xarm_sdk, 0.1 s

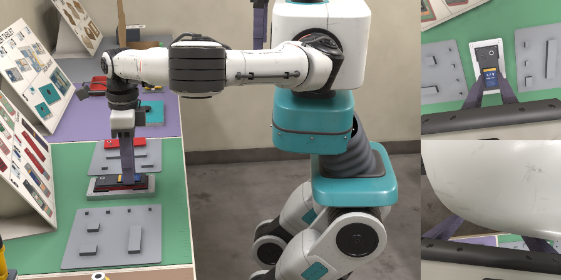R 184 -105 1060, 0 0 -100, 0 100 0, 128. L 445 269 842, 1 0 -100, 26 -97 0, 34. Base. Camera 88 1206 1371, 16 -90 -41, -99 -17 -1
right.set_servo_cartesian([184.5, -105.0, 1059.5, -180.0, 0.0, -180.0])
right.set_gripper_position(850)
left.set_servo_cartesian([444.9, 268.5, 842.0, 179.9, -0.4, 15.1])
left.set_gripper_position(226)
base.move(0.0, 0.0, 0.0)

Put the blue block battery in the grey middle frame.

right.set_servo_cartesian([184.8, -104.5, 1059.4, -180.0, 0.0, -180.0])
left.set_servo_cartesian([444.9, 268.5, 840.3, 179.8, -0.4, 15.0])
left.set_gripper_position(321)
